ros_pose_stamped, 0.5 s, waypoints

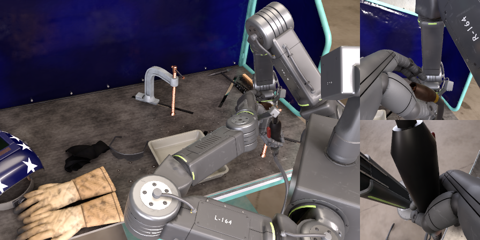R 179 -306 1120, -79 4 -62, 44 74 -51, 0, tips 12 33 102, 19 44 104, 6 47 104, -8 37 47, -18 35 43. L 247 -191 1324, -47 -75 -46, -71 63 -31, 35, tips 13 -16 104, 20 -64 105, 5 -63 105, -8 -34 56, -18 -33 50. Camera 180 677 1913, 26 -74 -62, -93 -37 5
right_pose: {position: {x: 0.1794, y: -0.3064, z: 1.1203}, orientation: {x: -0.331, y: -0.836, z: 0.140, w: 0.415}}
right_gripper: {position: 0.0000}
right_thumb: {thumb_x: 0.0124, thumb_y: 0.0335, thumb_z: 0.1020}
right_index: {index_x: 0.0191, index_y: 0.0443, index_z: 0.1039}
right_middle: {middle_x: 0.0058, middle_y: 0.0472, middle_z: 0.1042}
right_ring: {ring_x: -0.0080, ring_y: 0.0366, ring_z: 0.0465}
right_little: {little_x: -0.0183, little_y: 0.0348, little_z: 0.0429}
left_pose: {position: {x: 0.2470, y: -0.1915, z: 1.3240}, orientation: {x: 0.275, y: -0.809, z: 0.327, w: 0.404}}
left_gripper: {position: 0.0353}
left_thumb: {thumb_x: 0.0128, thumb_y: -0.0156, thumb_z: 0.1042}
left_index: {index_x: 0.0196, index_y: -0.0635, index_z: 0.1054}
left_middle: {middle_x: 0.0055, middle_y: -0.0634, middle_z: 0.1048}
left_ring: {ring_x: -0.0082, ring_y: -0.0336, ring_z: 0.0558}
left_little: {little_x: -0.0178, little_y: -0.0325, little_z: 0.0496}

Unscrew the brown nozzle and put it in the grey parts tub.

right_pose: {position: {x: 0.1804, y: -0.3064, z: 1.1217}, orientation: {x: -0.329, y: -0.837, z: 0.142, w: 0.412}}
right_thumb: {thumb_x: 0.0139, thumb_y: 0.0506, thumb_z: 0.0950}
right_index: {index_x: 0.0175, index_y: 0.0361, index_z: 0.1008}
right_middle: {middle_x: 0.0039, middle_y: 0.0291, middle_z: 0.0912}
right_ring: {ring_x: -0.0086, ring_y: 0.0362, ring_z: 0.0466}
right_little: {little_x: -0.0177, little_y: 0.0340, little_z: 0.0435}
left_pose: {position: {x: 0.2449, y: -0.1942, z: 1.3198}, orientation: {x: 0.275, y: -0.808, z: 0.329, w: 0.403}}
left_gripper: {position: 0.0322}
left_thumb: {thumb_x: 0.0128, thumb_y: -0.0176, thumb_z: 0.1042}
left_index: {index_x: 0.0196, index_y: -0.0605, index_z: 0.1054}
left_middle: {middle_x: 0.0055, middle_y: -0.0614, middle_z: 0.1048}
left_ring: {ring_x: -0.0082, ring_y: -0.0336, ring_z: 0.0560}
left_little: {little_x: -0.0172, little_y: -0.0325, little_z: 0.0503}
